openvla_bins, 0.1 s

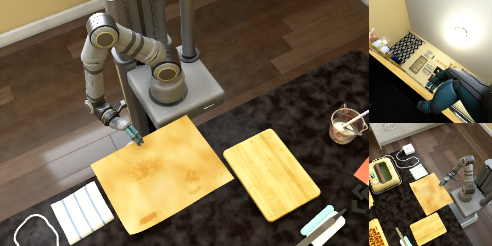R -159 63 1407, 62 76 20, 32 -2 -95, 37, tips 13 14 105, 18 63 105, 4 64 105. Camera 1217, -3 -55 -84

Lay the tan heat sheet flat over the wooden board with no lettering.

131 132 126 127 129 128 116 128 128 128 128 128 128 128 128 128
